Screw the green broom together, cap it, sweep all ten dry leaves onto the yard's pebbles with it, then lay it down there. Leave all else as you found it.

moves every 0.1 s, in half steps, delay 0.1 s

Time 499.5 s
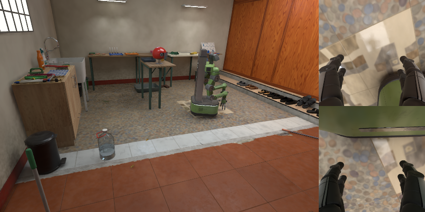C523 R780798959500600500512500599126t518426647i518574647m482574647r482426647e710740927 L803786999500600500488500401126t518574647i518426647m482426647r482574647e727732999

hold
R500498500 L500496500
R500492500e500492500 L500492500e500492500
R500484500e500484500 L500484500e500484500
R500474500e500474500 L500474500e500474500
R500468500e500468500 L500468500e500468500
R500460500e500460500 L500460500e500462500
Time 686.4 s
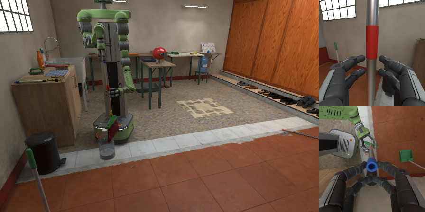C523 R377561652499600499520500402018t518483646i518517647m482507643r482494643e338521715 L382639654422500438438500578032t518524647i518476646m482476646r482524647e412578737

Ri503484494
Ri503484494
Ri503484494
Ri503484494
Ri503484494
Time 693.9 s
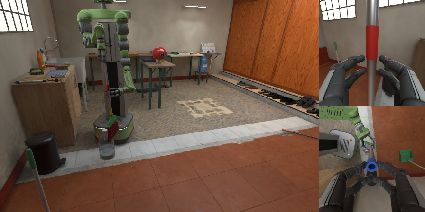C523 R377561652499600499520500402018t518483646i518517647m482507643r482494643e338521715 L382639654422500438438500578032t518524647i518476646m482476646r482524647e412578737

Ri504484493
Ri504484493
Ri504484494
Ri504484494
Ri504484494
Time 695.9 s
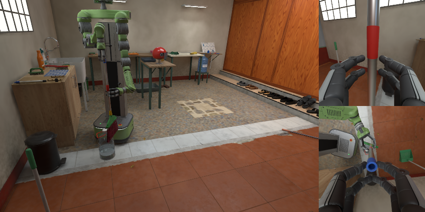C523 R377561652499600499520500402018t518483646i518517647m482507643r482494643e338521715 L382639654422500438438500578032t518524647i518476646m482476646r482524647e412578737

Ri505484494
Ri505484494
Ri505484494
Ri505484494
Ri505484494
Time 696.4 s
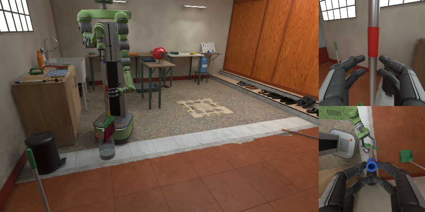C523 R377561652499600499520500402018t518483647i518517647m482507643r482494643e338521715 L382639654422500438438500578032t518524647i518476646m482476646r482524647e412578737

Ri505484494
Ri505484494
Ri505484494
Ri505484493
Ri505484493
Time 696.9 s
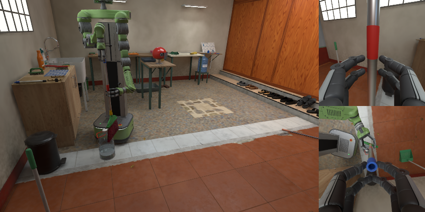C523 R377561652499600499520500402018t518483646i518517647m482507643r482494643e338521715 L382639654422500438438500578032t518524647i518476646m482476646r482524647e412578737

Ri505484493 Lt500499500r500499500
Ri505484494 Lt500494500i500505500m500505500r500494500
Ri505483494 L498498503
Ri505483494 Lm500505500
Ri505483494 Lt500496499i500504499m500504499r500495499
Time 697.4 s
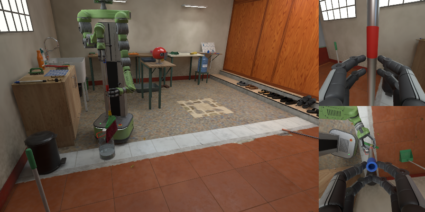C523 R377561652499600499520500402018t518483646i518517647m482507643r482494643e338521715 L382639654422500438438500578024t518519647i518479646m482479647r482520647e412578738

Ri505483493 Lt500500499i500502500m500501500r500499500
Ri505484493
Ri505484493 Lt500501500r500501500
Ri505484494
Ri505484494
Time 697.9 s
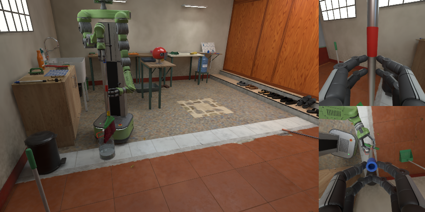C523 R377561652499600499520500402018t518483647i518517646m482507643r482494643e338521715 L382639654422500438438500578020t518518646i518482646m482482646r482518647e412578738

Ri505484494
Ri505483494
Ri505483494
Ri505483494
Ri505484493
Ri505484493
Ri505484493
Ri505484494
Ri505484494
Ri505483494 L499498504
Ri505483494 L501498506
Ri505483494 L503498507
Ri505483493 L504496505
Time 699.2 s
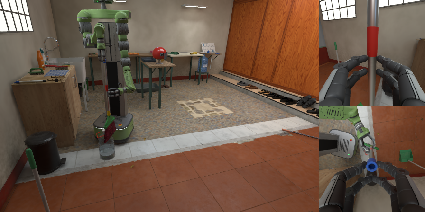C523 R377561652499600499520500402018t518483646i518517647m482507643r482494643e338521715 L383639655422500438438500578020t518518646i518482646m482482646r482518647e412578738

Ri505484493
Ri505484493 L501498506
Ri505484494
Ri505484494 L501498506
Ri505484494
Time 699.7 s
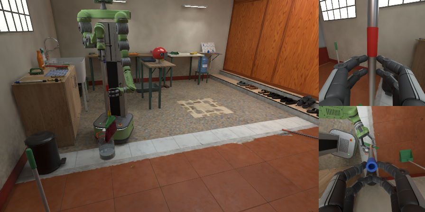C523 R377561652499600499520500402018t518483646i518517647m482507643r482494643e338521715 L383639656422500438438500578020t518518646i518482646m482482646r482518647e412578738

Ri505484494
Ri505484494
Ri505484494
Ri505484494
Ri505484494
Ri505484494 Lt500501500i500499500m500499500r500501500
Ri505484494 Lt500504500i500496500m500497500r500503500
Ri506484494
Ri506484494 Lt500502500
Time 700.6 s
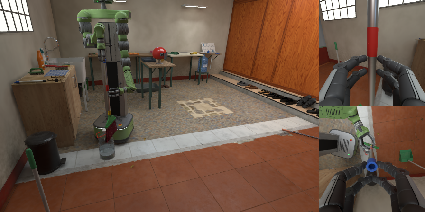C523 R377561652499600499520500402018t518483646i518517647m482507643r482494643e338521715 L384639656422500438438500578025t518520646i518480646m482480646r482520647e412578739

Ri506484494 Li500499500
Ri506484494 L497498500r500501500
Ri506484493 L496498499
Ri506484493 L492498497
Ri506484494 L491498499
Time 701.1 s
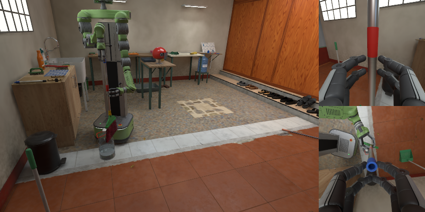C523 R377561652499600499520500402018t518483646i518517647m482507643r482494643e338521715 L383639655422500438438500578027t518522646i518478646m482479646r482521647e412578738

Ri506484494 L493498500
Ri506483494
Ri506483494
Ri506483493 Lt500497500i500503500m500503500r500496500
Ri506483493 Li500505499m500505499r500495499
